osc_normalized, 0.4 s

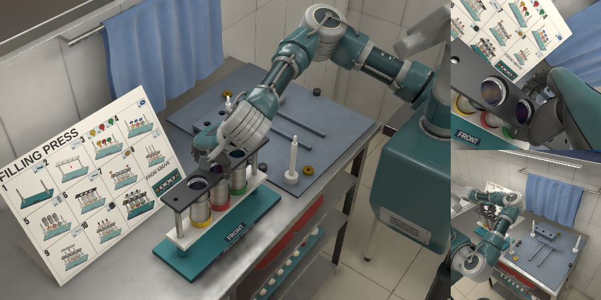R 436 202 216, 0 -18 -98, 100 -4 0, 52, tips 15 13 124, 23 79 125, 5 80 125, -10 42 56, -22 42 51. Base. Camera -121 808 1036, 48 -55 -68, -76 -65 -1

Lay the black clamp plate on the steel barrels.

[-0.003, 0.003, -0.059, 0.000, 0.000, 0.000, 0.23, 0.000, 0.000, 0.000, 0.000, 0.000, 0.000, 0.000, 0.000, 0.000, 0.000, 0.000, 0.000, 0.000, 0.000, 0.000, 0.000, 0.000, 0.000]
